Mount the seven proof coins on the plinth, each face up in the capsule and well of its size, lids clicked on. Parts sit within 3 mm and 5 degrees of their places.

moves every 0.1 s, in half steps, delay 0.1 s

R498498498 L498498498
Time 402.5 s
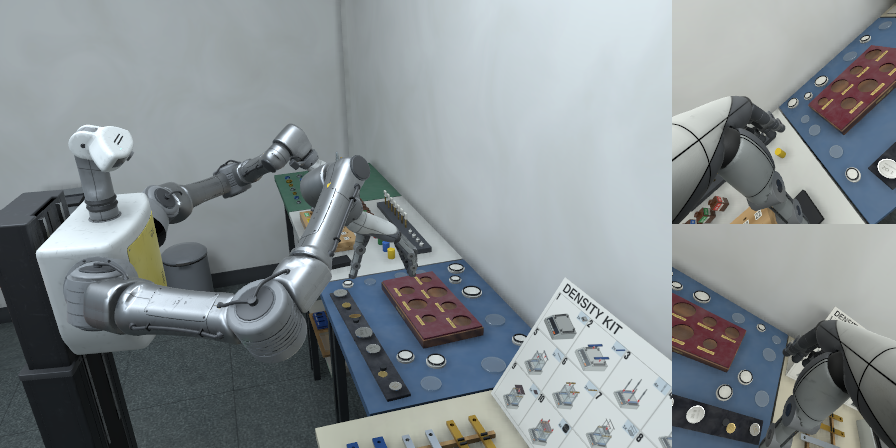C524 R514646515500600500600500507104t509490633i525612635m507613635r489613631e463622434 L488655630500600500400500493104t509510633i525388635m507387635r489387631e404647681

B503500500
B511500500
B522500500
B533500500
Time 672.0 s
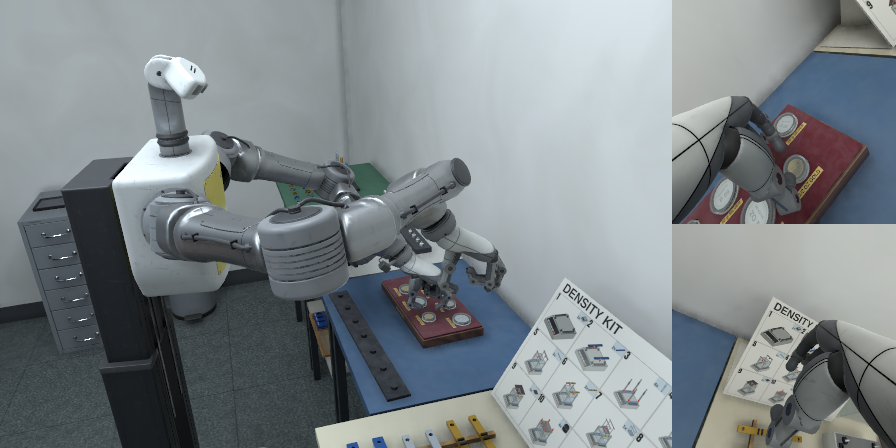C524 R554642480500600500600500496030t514519622i516583623m507547580r489543571e483579407 L546698557503600498400503509018t516473623i518426624m507451568r489454561e487639644

L516410562502514500500m500501508r500502507e493418558
L523426582502520502500m500500506e476418571
L526444597502522502500r500500503e463424574
L528452603500522502500m500500502
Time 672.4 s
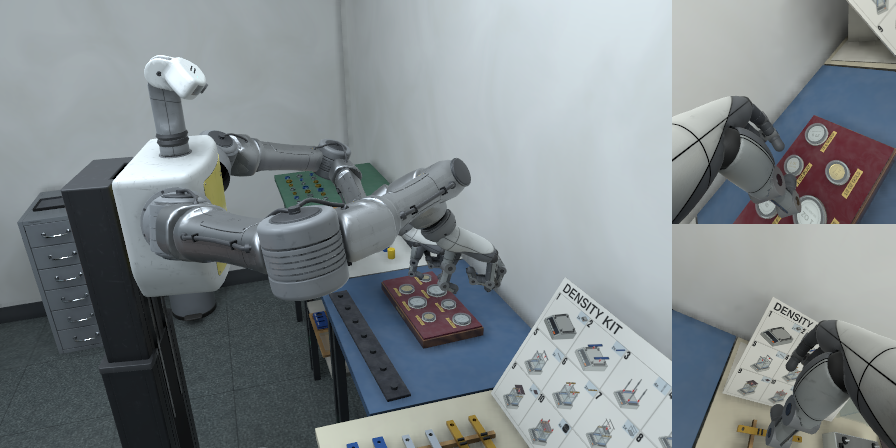C524 R554642480500600500600500496030t514519622i516583623m507547580r489543571e483579407 L549681568502600499402502519019t516474622i517424624m507453578r489457569e485624655

L529460600500522502500
L527466591502520502500r500500501
L519476569502516502500
L511484545500510500500
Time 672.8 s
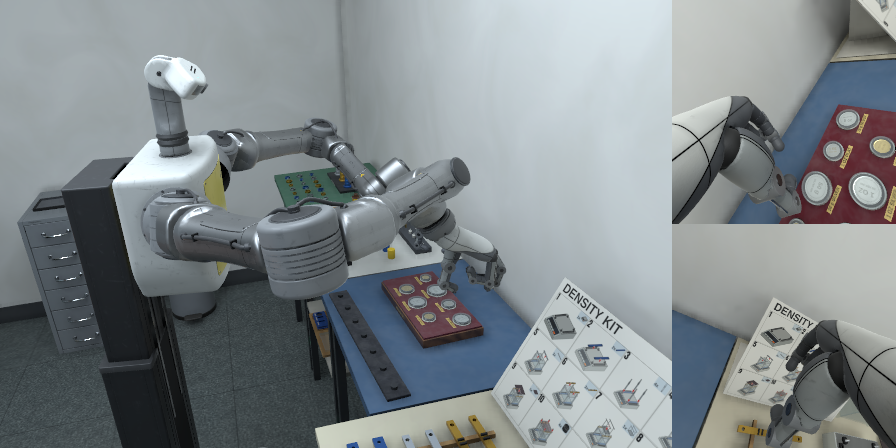C524 R554641480500600500600500496030t514519622i516583623m507547580r489543571e482579407 L555673588501600500406501534019t516474622i517425624m507453580r489457571e476611667

L504492521500504500500
hold
hold
hold
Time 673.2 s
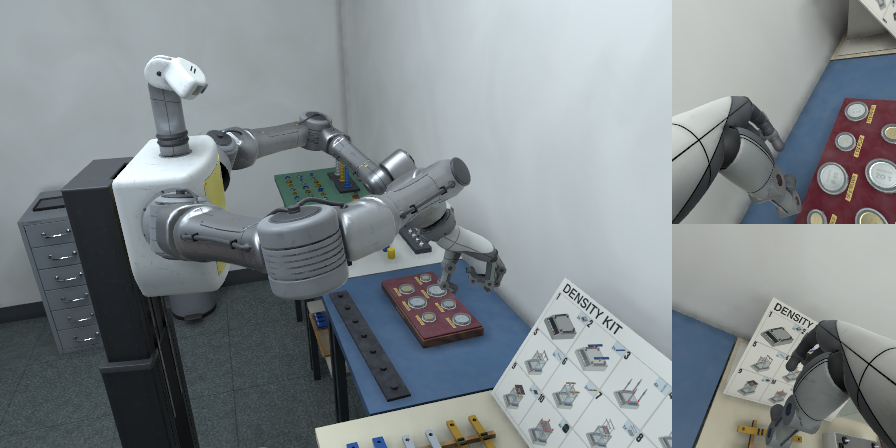C524 R554642480500600500600500496030t514519622i516583623m507547580r489543571e482579407 L557671594500600500408500538019t516474622i517425624m507453580r489457571e474607670

hold
L498498502
hold
hold
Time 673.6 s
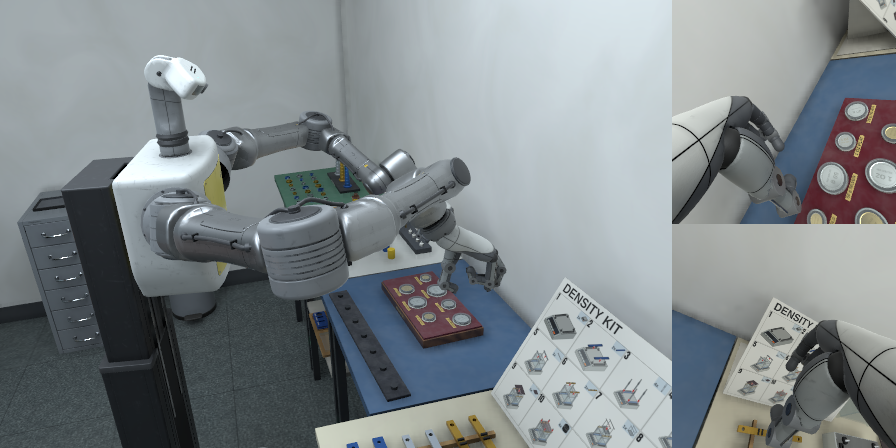C524 R554642480500600500600500496030t514519622i516583623m507547580r489543571e483579407 L557671594500600500408500538019t516474622i517425624m507453580r489457571e474607670

hold
hold
hold
hold
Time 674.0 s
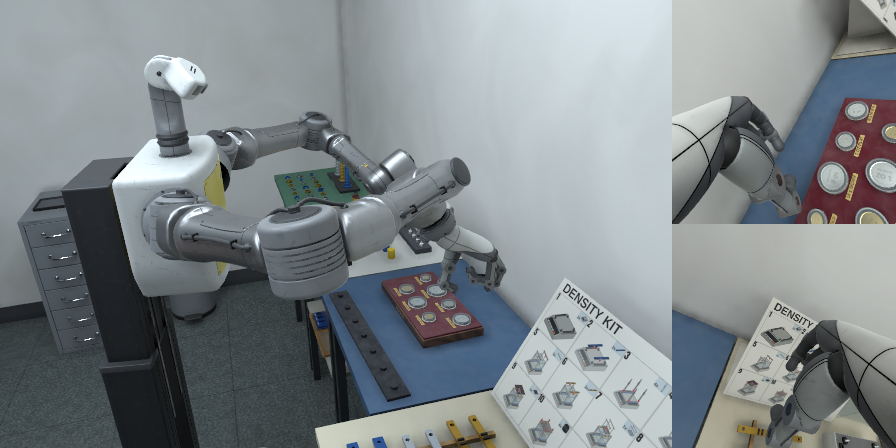C524 R554642480500600500600500496030t514519622i516583623m507547580r489543571e483579407 L557671594500600500408500538019t516474622i517425624m507453580r489457571e474607670

done
